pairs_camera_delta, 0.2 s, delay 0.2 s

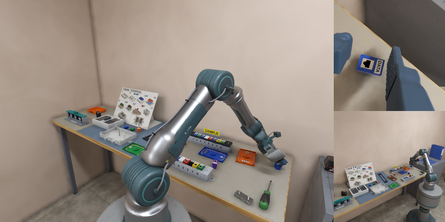R 586 257 925, 69 71 12, -17 32 -93, 52. Base. Camera 597, 0 -95 -32

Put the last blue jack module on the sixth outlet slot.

position x=+0 y=+15 z=+8 rotation rx=+0.2 ry=+0.1 rz=+0.1 grip=-8
